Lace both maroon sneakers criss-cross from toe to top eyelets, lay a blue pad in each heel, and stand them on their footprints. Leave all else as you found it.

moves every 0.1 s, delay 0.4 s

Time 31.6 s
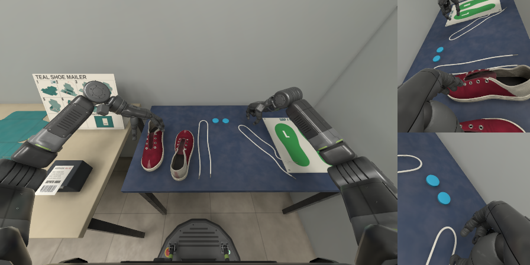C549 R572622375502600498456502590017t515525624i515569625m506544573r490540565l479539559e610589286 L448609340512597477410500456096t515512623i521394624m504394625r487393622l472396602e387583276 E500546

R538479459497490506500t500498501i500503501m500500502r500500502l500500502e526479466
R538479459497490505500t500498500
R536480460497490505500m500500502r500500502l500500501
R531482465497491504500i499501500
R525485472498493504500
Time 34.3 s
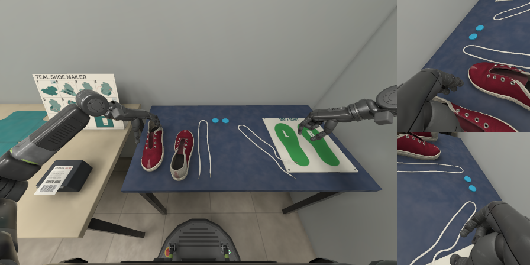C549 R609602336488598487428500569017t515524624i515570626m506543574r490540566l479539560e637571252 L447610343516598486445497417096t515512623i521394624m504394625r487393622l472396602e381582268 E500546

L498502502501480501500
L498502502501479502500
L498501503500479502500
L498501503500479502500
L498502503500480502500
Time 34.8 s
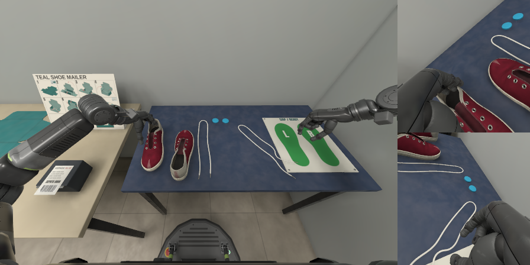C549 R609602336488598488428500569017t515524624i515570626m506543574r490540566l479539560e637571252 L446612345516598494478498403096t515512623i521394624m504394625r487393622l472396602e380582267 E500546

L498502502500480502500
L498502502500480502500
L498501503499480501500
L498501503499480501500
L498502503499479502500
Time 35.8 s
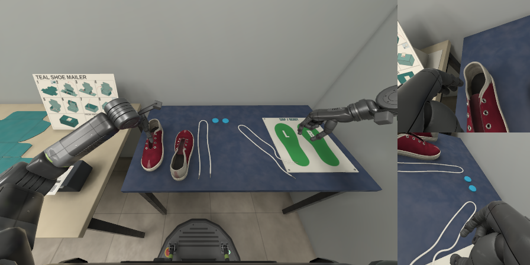C549 R609602336488598488428500569017t515524624i515570626m506543574r490540566l479539560e637571252 L444614348511599503548498412096t515512623i521394624m504394625r487393622l472396602e390588277 E500546

L498502503498480501500e514493515
L498502503498480501500e506474519
L498502503498480501500e501460521
L497502503498479501500e502459520
L496501503499479501500e506463518
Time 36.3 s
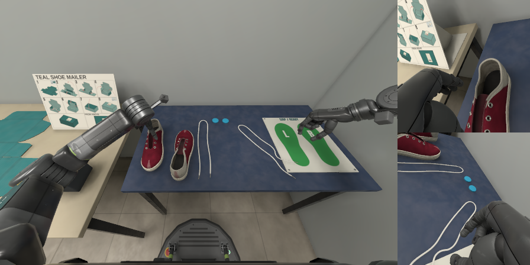C549 R609602336488598487428500569017t515524624i515570626m506543574r490540566l479539560e637571252 L443615350507600504575498434096t515512623i521394624m504394625r487393622l472396602e399590285 E500546

L497501502499479501500e509468516
L497501502498480501500e513473515
L498501503498480501500e515477514
L498501503498480501500e516480513
L498501503498481501500e515483511
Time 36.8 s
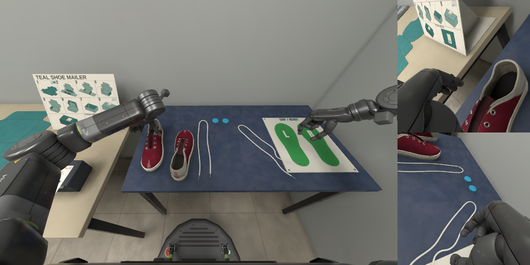C549 R609602336488598487428500569017t515524624i515570626m506543574r490540566l479539560e637571252 L442617352504600503594498465096t515512623i521394624m504394625r487393622l472396602e401575294 E500546

L498500502499483501500e514487509
L498500501499487501500
L499500500499492500500e507495504
hold
hold
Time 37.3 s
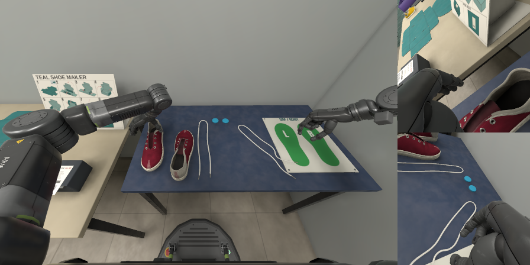C549 R608602336488598487428500569017t515524624i515570626m506543574r490540566l479539560e636571252 L441618353501600501600499499096t515512623i521394624m504394625r487393622l472396602e408563301 E500546

hold
hold
hold
hold
L498500499
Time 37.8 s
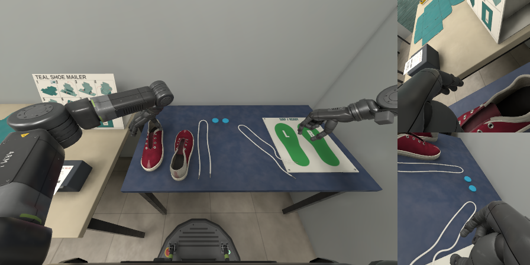C549 R608602335488598487428500569017t515524624i515570626m506543574r490540566l479539560e637571252 L441618354500600500599500512096t515512623i521394624m504394625r487393622l472396602e411560303 E500546

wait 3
L500513499e504499502
L501527499e508498504
L501537499e509502504
L500537499501500500500e508509503
L499534499
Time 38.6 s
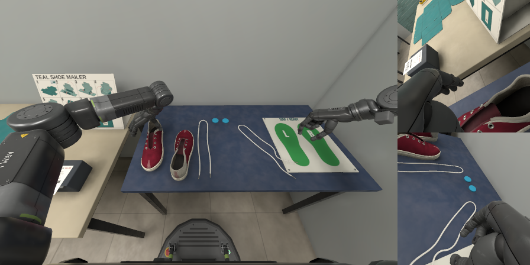C549 R608602335488598487428500569017t515524624i515570626m506543574r490540566l479539560e637571252 L441618354500600500599500512096t515512623i521394624m504394625r487393622l472396602e411561303 E500546

L499528499
L499523499
L499520499
L499513499
hold
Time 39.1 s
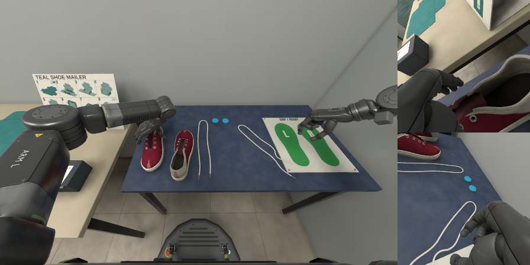C549 R608602335488598487428500569017t515524624i515570626m506543574r490540566l479539560e636571252 L441635354500600500599500512096t515512623i521394624m504394625r487393622l472396602e414563304 E500546

hold
Lt500498501i500502501m500503500r500503500l500502501
Lt500496501i500505501m500505500r500505500l500503502
Lt500496501m500505500r500505500
Lt500494501i500506500m500505500r500505500
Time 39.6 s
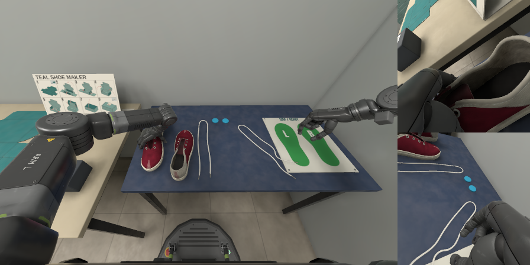C549 R608602335488598487428500569017t515524624i515570626m506543574r490540566l479539560e636571252 L441643354500600500599500512096t515512623i521394624m504394625r487393622l472396602e415568304 E500546

Lt500494500i500505500m500505500r500505500l500503502
Lt500495500i500505500m500505500r500505500l500504502
Lt500496500i500505500m500505500r500505500
Lt500495500i500505500m500505500r500505500
Lt500495500i500505500m500505500r500505500l500502501
Lt500495500i500505500m500505500r499500500
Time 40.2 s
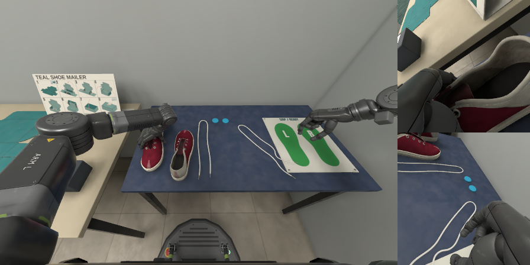C549 R608602335488598487428500569017t515524624i515570626m506543574r490540566l479539560e636571252 L441643354500600500599500512087t515504625i521403625m504401625r488401622l472399604e415568304 E500546

Lt499500500i500505500m499500500r500499500l500502501
Li500505500m500499500l501503501
Lt500491501i500503500m500502500r500501500l501507503
Lt501477500i500509500m500506500r500503500l500508502
Lt502466498i500515500m500509500r500505501l500506502
Lt501464496i500516499m500509499r500505501
Li500517499m501509499l501505502
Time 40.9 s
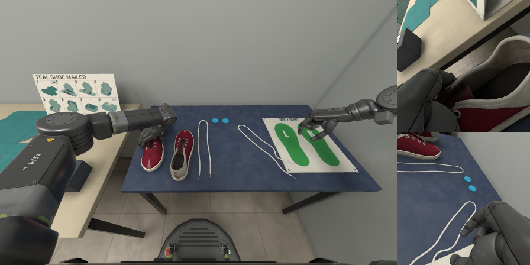C549 R608602335488598487428500569017t515524624i515570626m506543574r490540566l479539560e636571252 L441643354500600500599500512077t515501624i521412625m504407625r488404621l472406607e415568304 E500546

hold
Ll501504501
Lt498465496l501502501
hold
hold
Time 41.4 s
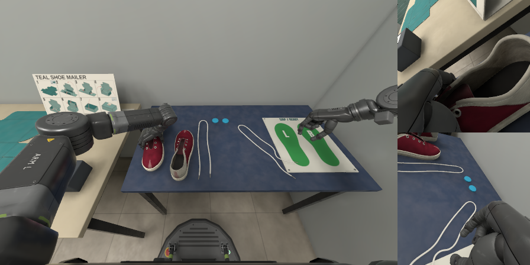C549 R608602335488598487428500569017t515524624i515570626m506543574r490540566l479539560e636571252 L441643354500600500599500512072t517498625i521412625m504409625r487407622l472408608e415568304 E500546

L500487499
L500474499
L499463500t496465496r501503500
L499460499e495477501
L499460499e498470502
L500460499e500463502
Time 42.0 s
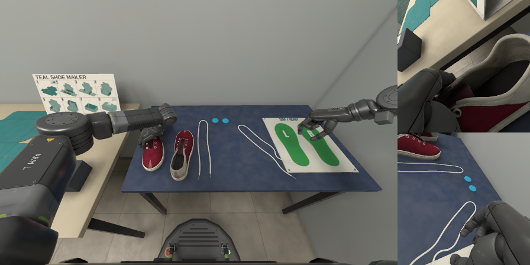C549 R608602335488598487428500569017t515524624i515570626m506543574r490540566l479539560e637571252 L441642353500600500599500512072t518498625i521412625m504409625r487407622l472408608e415568304 E500546

L502462499500502500500e503462502
L505466499500505500500e505463501
L513476497500511500500t496465496l502502501e507472501
L519487496499516500500
L523496495499520500500
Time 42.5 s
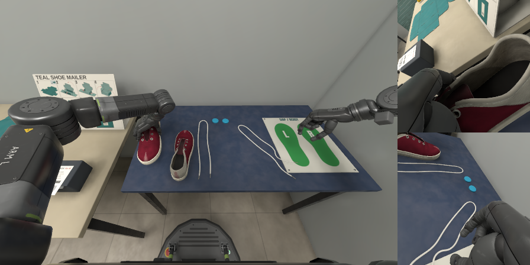C549 R609602335488598488428500569017t515524624i515570626m506543574r490540566l479539560e637571252 L442624353500600501599500512072t517498625i521413625m504409625r488407622l472408608e413555304 E500546

L524498496500521500500l501500500
L524498496500521500500
L523498496500520500500
L523498496500520500500
L524498496500520499500e508494502
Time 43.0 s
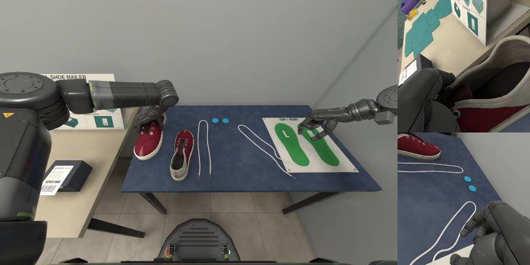C549 R608602335488598487428500569017t515524624i515570626m506543574r490540566l479539560e636571252 L449614353500600500600500492072t515497625i521412625m504409625r488406622l473407608e415544304 E500546

L524498496500520499500
L523498496500520500500t500466496l499502501
L523498496500520500500
L524498496500520500500
L524498496500520500500
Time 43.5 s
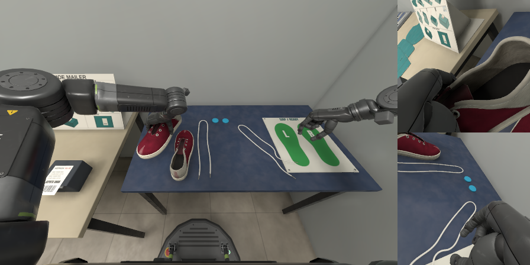C549 R608602335488598487428500569017t515524624i515570626m506543574r490540566l479539560e636571252 L461615351500600500590500457072t514497625i521412625m504409625r488406622l474406607e418542305 E500546

L523498495500520500500
L523498496500520499500
L524498496500521499500t501466496r500504500l500502501
L524498496500521500500
L523498495500520500500
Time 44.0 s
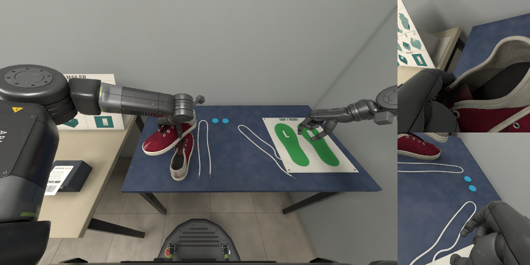C549 R608602335488598487428500569017t515524624i515570626m506543574r490540566l479539560e636571252 L474615350499600500570500429072t514497624i521412625m504409625r488406622l473406607e421541306 E500546

L523498495500520500500
L523498496500520500500
L523498496500520499500
L524498496500520499500
L524498496500520500500e505497501
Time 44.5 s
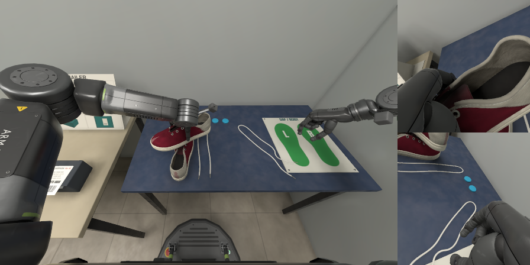C549 R608602336488598487428500569017t515524624i515570626m506543574r490540566l479539560e636571252 L486615349500600500541500409072t515497625i521412625m504409625r488406622l473406607e423541307 E500546

L524498496501521500500e509498502
L523497496501521500500e506497501
L523498495500520500500
L524496497500520499500
L523500495500520499500
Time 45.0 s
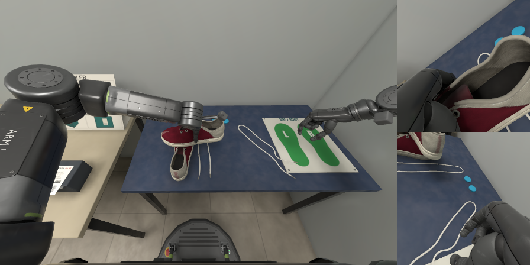C549 R608603336488598487428500569017t515524624i515570626m506543574r490540566l479539560e636571252 L498615347500600500507500400072t516497625i521412625m504409625r488406622l473406608e425542308 E500546

L523498496500520499500
L523497496500520500500t501466496l500502501
L524497496500520500500e511498502
L524498495500520500500e512498502
L523498496500520500500e512500502
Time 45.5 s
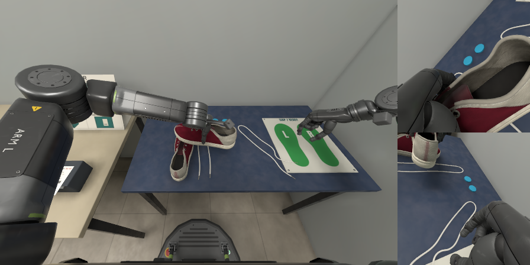C549 R608603336488598487428500569017t515524624i515570626m506543574r490540566l479539560e636571252 L510615346500600500471500404072t516497625i521412625m504409625r488406622l473406608e428542309 E500546

L523498496500521500500e513501502
L523498496500521499500e513503502
L524497496501520499500e515503502
L523497496501520499500
L524498495501520500500
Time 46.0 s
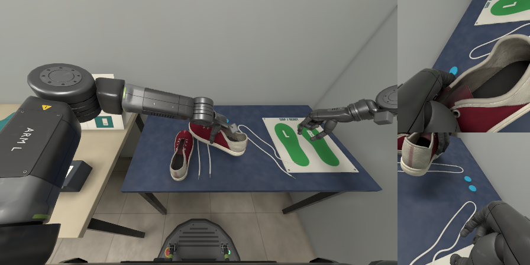C549 R608602335488598487428500569017t515524624i515570626m506543574r490540566l479539560e636571252 L523615344499600500440499420072t517497625i521412625m504409625r488406622l473407608e433542310 E500546

L523498496500521500500
L524498496500521500500
L523498496500521500500
L523498496501520500500
L523497496501520500500
